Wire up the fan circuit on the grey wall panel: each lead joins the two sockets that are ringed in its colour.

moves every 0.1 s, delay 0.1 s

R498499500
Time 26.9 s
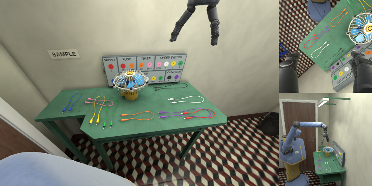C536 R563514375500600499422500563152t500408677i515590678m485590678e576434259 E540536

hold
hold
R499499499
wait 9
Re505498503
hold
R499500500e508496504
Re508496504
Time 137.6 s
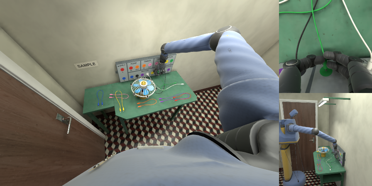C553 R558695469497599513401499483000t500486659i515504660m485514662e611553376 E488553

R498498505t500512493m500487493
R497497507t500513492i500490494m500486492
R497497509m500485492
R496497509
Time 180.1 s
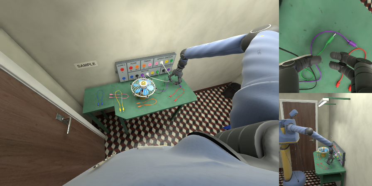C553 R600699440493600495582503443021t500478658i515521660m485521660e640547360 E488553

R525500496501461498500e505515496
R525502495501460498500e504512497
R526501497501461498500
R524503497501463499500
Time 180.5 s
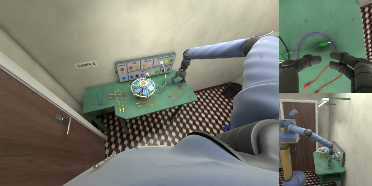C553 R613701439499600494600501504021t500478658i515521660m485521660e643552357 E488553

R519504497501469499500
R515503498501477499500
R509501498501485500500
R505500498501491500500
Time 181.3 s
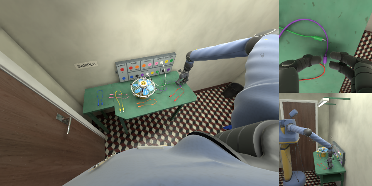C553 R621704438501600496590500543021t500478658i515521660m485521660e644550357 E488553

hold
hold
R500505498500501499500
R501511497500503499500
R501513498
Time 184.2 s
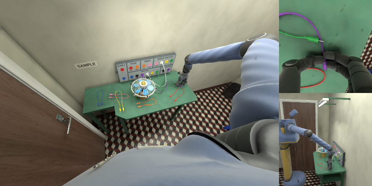C553 R621711438502600496591500541001t500486658i515505660m485513660e642555358 E488553

Rt500507497m500493497
R500499499t500508495i500494496m500492496
Rt500506497i500496497m500494497
Rt500507496i500495497m500492497
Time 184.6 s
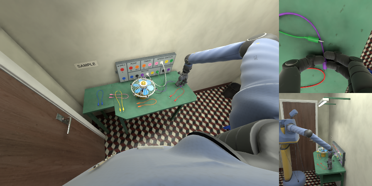C553 R621711438502600496591500541000t500486658i515504660m485513660e642555358 E488553

Rt500509495i500494496m500491496
Ri500493496
hold
Rt500510495
Rt500511494i500492495m500490495
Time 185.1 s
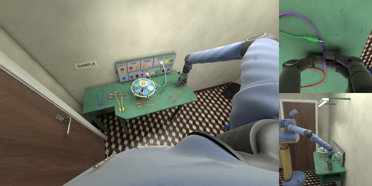C553 R621711438502600496591500540000t500486658i515504660m485512660e642555358 E488553

Rt500513493i500491494m500489494
Rt500513492i500490494m500488494
Rt500512494i500491495m500489495
R499497498500502500500t500513492i500490494m500488494
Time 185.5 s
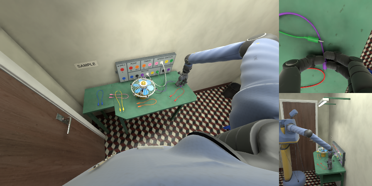C553 R621711438502600496591500540000t500486658i515504660m485512660e642555358 E488553

R499490498500508500500
R499480499501516500500t500512493i500491495
R498467499501526500500t500508495i500494496m500491496
R497459498500534500500t500507496i500495497m500493497e514497489
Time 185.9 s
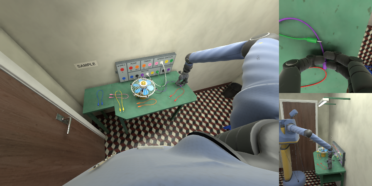C553 R621708438502600496596500529000t500486658i515504660m485512660e644553356 E488553

R498455498500539500500t500508495i500494496m500492496e517502486
R497454499500540501500t500510495i500493496m500490496
R497454500499541501500t500511494i500492495m500489495
R495457500499541500500t500512493i500491494m500488494
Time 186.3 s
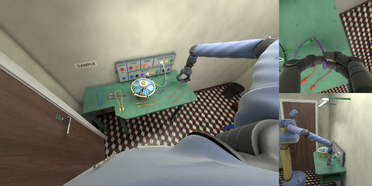C553 R621690438499600497597500475000t500486659i515504660m485513661e653551349 E488553

R492459503499541500500t500514492i500490494m500487493e502487499
R488463505499540500500e497488503
R482470511499541500500e491495509
R478479515499541500500i500489493e487504513
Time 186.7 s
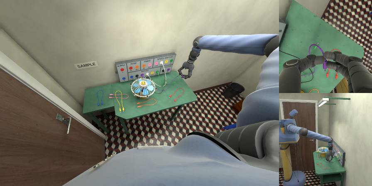C553 R617671440496600497560500420000t500487659i515504660m485512661e656546347 E488553

R474486521500541501500e481505517
R474494522500541501500
R477503524500541501500
R482512525500540501500
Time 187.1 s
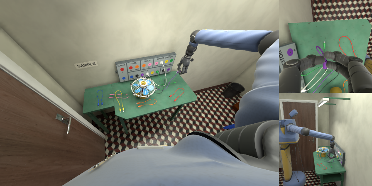C553 R607667448494600499510500401000t500487659i515504660m485512661e651546351 E488553

R486519526501540501500
R489524526501541501500
R491527525501541501500
R492528526502541501500
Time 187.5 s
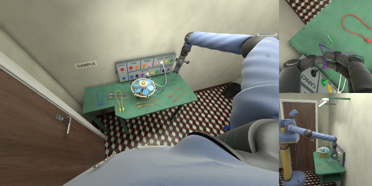C553 R601675459493600502452499412000t500487659i515504660m485512661e642555359 E488553

R492528525502540500500e472526515
R493526523502536500500
R493521519502529500500
R496515513502522500500
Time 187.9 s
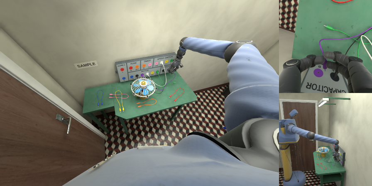C553 R597689472495600507410498457000t500487659i515504660m485512661e628568366 E488553

R498508507502515500500
R499503504502508500500
R499501501501503499500t500512492i500490494m500488494
R499499499501501499500t500509495i500493496m500491496
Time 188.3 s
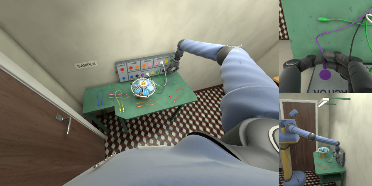C553 R597693475496600509403499475000t500487659i515504660m485512661e626571367 E488553

Rt500507496i500495497m500492497
hold
hold
hold
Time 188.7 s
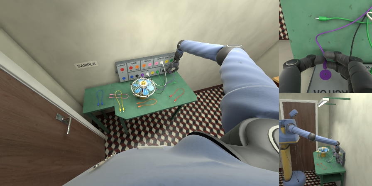C553 R597693475497599510403500476000t500486659i515504661m485513661e626571367 E488553

R497498502501501500500
R495498506501502501500
R495498506501502501500
R497498504501502500500
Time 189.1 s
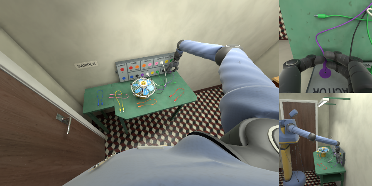C553 R596693478496599511403499478000t500486659i515504661m485513661e625571367 E488553

R497499502
R498500502
R498501502
R499501502
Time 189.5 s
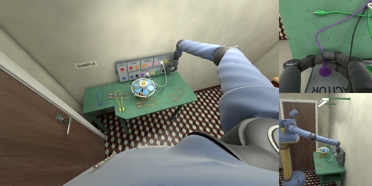C553 R595694479497599511402499479000t500486659i515504661m485513661e623572368 E488553

R498499502
R498498504i500494496
R497497506t500509495i500493496m500490495
R497497506t500510494i500492495
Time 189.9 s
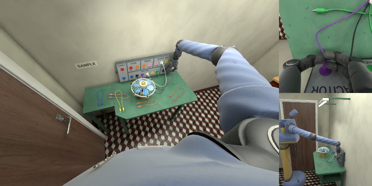C553 R595694481497599511402499479000t500486659i515504661m485513661e620572370 E488553

R496497508t500512493i500491494m500488494
R496497509t500513492i500490493m500487493
R496497508t500514491i500489493
R497499505m500486492
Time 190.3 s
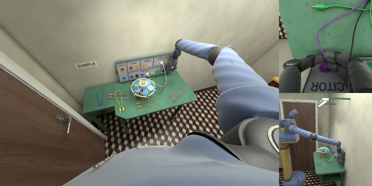C553 R594694484497599511402499479000t500487659i515504660m485513661e617573372 E488553

R498498503m500486493
R499498500
R499498500
hold
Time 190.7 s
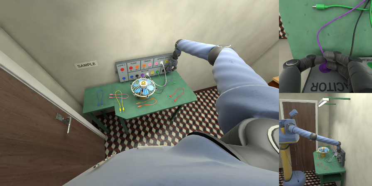C553 R594694483497599511402499479000t500487659i515504660m485513661e618573371 E488553

hold
R499497498
hold
hold
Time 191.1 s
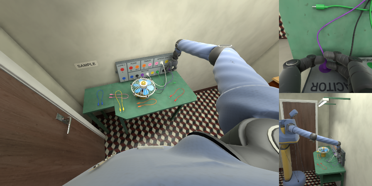C553 R594694483497599512402499479000t500487659i515504660m485513661e618573371 E488553

hold
hold
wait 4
Rt500513492i500490494
Rt500508494i500496496m500492495
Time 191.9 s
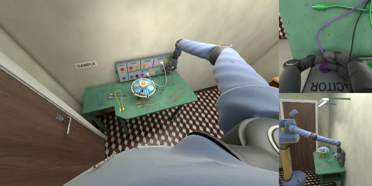C553 R594694483497599511402499479000t500487659i515504660m485513661e618572371 E488553

Rt500498499i500508499m500501498
Rt500492500i500516500m500508499
Rt500491500i500516500m500508499
Rt500492501i500512501m500507500
Rt500497500i500505500m500503500
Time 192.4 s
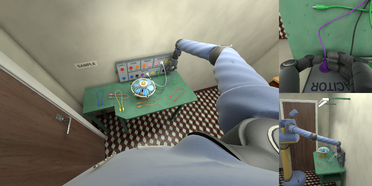C553 R594694483497599511402499479018t500479659i515519660m485520660e618572371 E488553

Ri500501500
hold
hold
R499497497
R500490496500501500500
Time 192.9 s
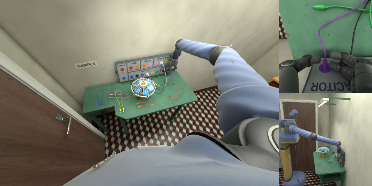C553 R594694483497599511402499479022t500477659i515522660m485521660e618572370 E488553

R500484494500503500500
R502486487500511500500
R502495479499520500500
R505502471498530501500
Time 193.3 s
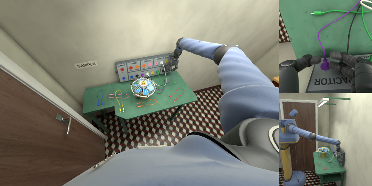C553 R595689479498599512400499490022t500477659i515522660m485521660e623570368 E488553

R505506467498536501500
R507508465498539501500
R506509465498540502500e516512487
R507510466498541502500
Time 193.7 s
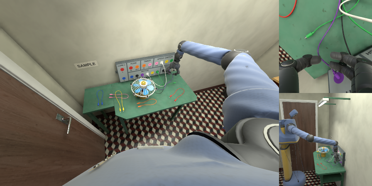C553 R598694464503600508413498549022t500477659i515522660m485521660e636576360 E488553

R507511468498541501500
R508515470498538501500
R508515474498535501500
R506513480499529501500
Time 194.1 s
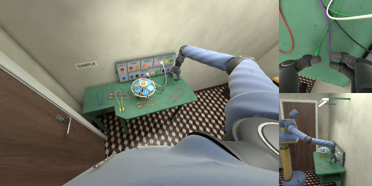C553 R602700452505600504453499588022t500477659i515522660m485521660e642581354 E488553

R504509485499521501500
R502506490499513501500
R500502494499507500500
R499500496500503500500
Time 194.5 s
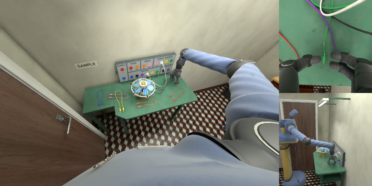C553 R603704448504600502473500596022t500477659i515522660m485521660e643584352 E488553

R499499498500501500500
hold
hold
hold
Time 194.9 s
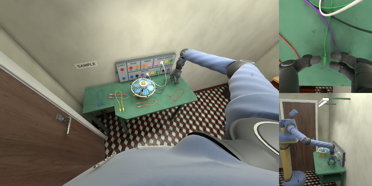C553 R603704447504600501475500597022t500477659i515522660m485521660e643584352 E488553

R500504499
R501511499
R501514499
R500511499e493505504
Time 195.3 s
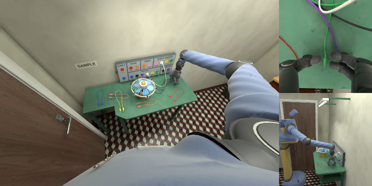C553 R604708447504600501475500597022t500477659i515522660m485521660e643586352 E488553

R499507499
R499504499
hold
hold
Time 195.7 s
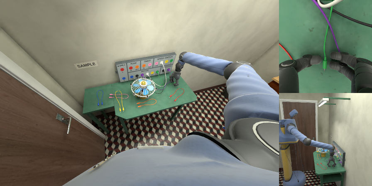C553 R604711447504600501475500597022t500477659i515521660m485521660e642587353 E488553

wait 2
R500501499
R500503499
R499498499i500500501
hold
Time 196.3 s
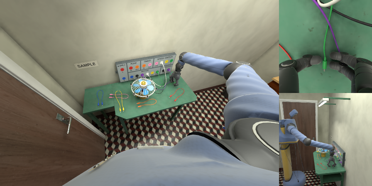C553 R604711448504600501475500597022t500477658i515521659m485521660e642587353 E488553

R499498499i500500501
hold
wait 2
Rt500503500i500497501m500497500
Rt500505500i500495500m500495500
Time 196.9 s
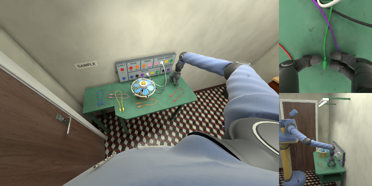C553 R604711448504600501475500597022t500477659i515521660m485521660e641587353 E488553

Ri500495500
Rt500504500i500495500m500495500
Rt500503500i500495500m500495500
Rt500503500i500495500m500495500
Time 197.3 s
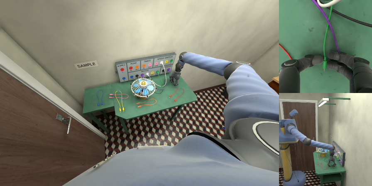C553 R604711448504600501475500597010t500483659i515515660m485516660e641587353 E488553

Rt500504500i500495500m500495500
Rt500499500i500495500m500501500
Ri500495500
Ri500495500
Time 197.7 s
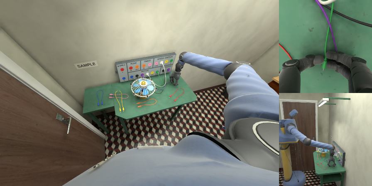C553 R604711448504600501475500597006t500484659i515510660m485514661e641587353 E488553

Ri500495500
Ri500495500
Rt500506497i500497498m500496498
Rt500511495i500495496m500492496
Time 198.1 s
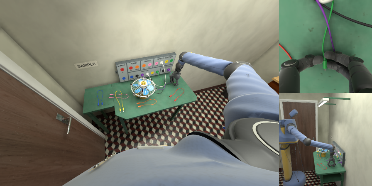C553 R604711448504600501475500597005t500482659i515505660m485515660e641587353 E488553

Rt500513494i500493495m500490495
Rt500509496i500494497m500492497
Ri500494497
Rm500491496
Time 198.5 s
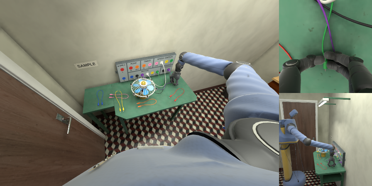C553 R604711448504600501475500597000t500486658i515505659m485514660e641587353 E488553

Rt500509495
hold
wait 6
R500489501501495500500
R500477504501488500500
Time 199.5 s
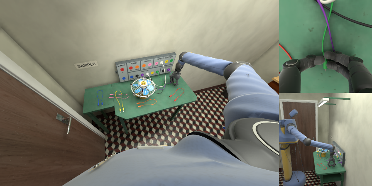C553 R604710448504600502472499596000t500487658i515504660m485514660e642586352 E488553

R499464509501479500500
R497457513501472500500i500493496m500490496
R495454519501467500500t500511494i500492495m500489495
R494456522500464500500t500512493i500491495m500488494
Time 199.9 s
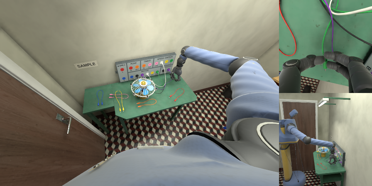C553 R603694454503600505438497578000t500486658i515504659m485514660e644578354 E488553

R493458524500463499500t500513492i500491494m500487493e484477518
R492459525500463499500
R492459525500462499500
R493460524501463498500m500487494
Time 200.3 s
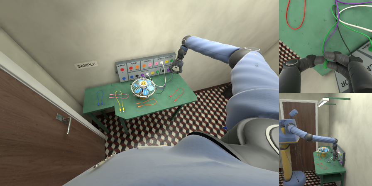C553 R601679463500600506409498541000t500487658i515504659m485513660e640570358 E488553

R493463522501465498500e479469517
R493467520501469499500e478462517
R494472516501476499500e479466516
R497480510501483499500e484477511
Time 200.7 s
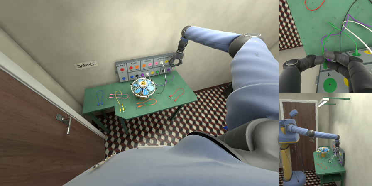C553 R598664474498600507401499489000t500487658i515504659m485513661e631553365 E488553

R498487506501489500500e488487508
R499491503500493500500t500510494i500493496m500490495e489497507
R499495500500497500500t500509495e492502505
hold
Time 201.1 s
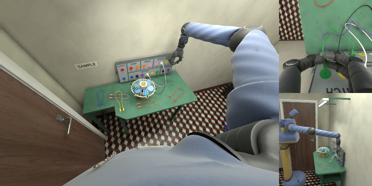C553 R597660476498600507403499477000t500487658i515504660m485513661e629548367 E488553

hold
hold
hold
hold
R498499502
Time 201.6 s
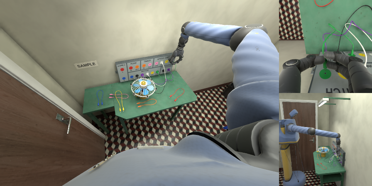C553 R597660476498600508403499477000t500486658i515504660m485513661e630548367 E488553

R497499505501500500500
R497499505
R497498503501500500500
R497499502
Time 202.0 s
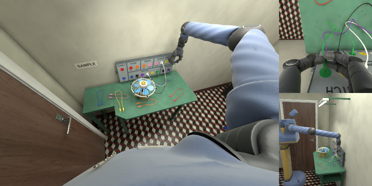C553 R596660478498600508403499478000t500486658i515504660m485513661e627549368 E488553

R498501502
R499502502
R499501502
R498499502
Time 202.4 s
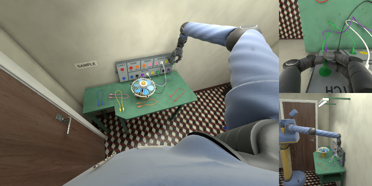C553 R596661480497600509403499478000t500486658i515504660m485513661e626550369 E488553

R497498503
R497497505t500510494
R497498506t500511493i500492495m500489494
R496497508t500513493i500491495m500488494
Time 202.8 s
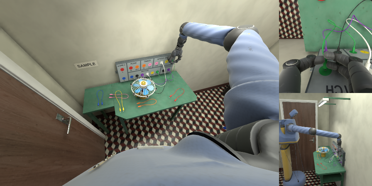C553 R596662482497600509403499478000t500486658i515504660m485513661e623550371 E488553

R496497508t500513492i500491494m500487493
R496497508
Ri500491494
R498498502
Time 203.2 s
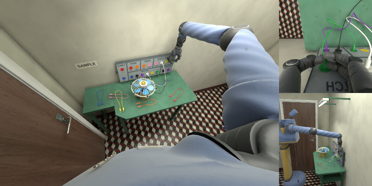C553 R595661484497600509403499478000t500487658i515503660m485514661e620551372 E488553

R499498499
hold
hold
hold
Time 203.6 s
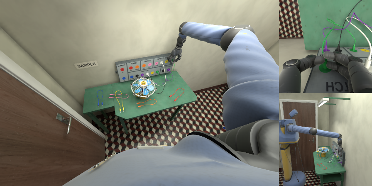C553 R595661484498600509403500478000t500487658i515503659m485513661e621550371 E488553

R499497498
hold
hold
hold
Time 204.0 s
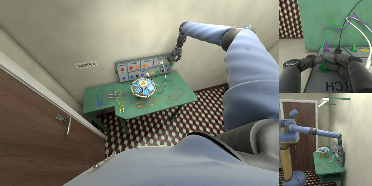C553 R595661483497600509403500478000t500487658i515503659m485513661e622550371 E488553

hold
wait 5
Rt500508494i500497496m500492495
Rt500498499i500509499m500501498
Rt500491501i500515500m500507499
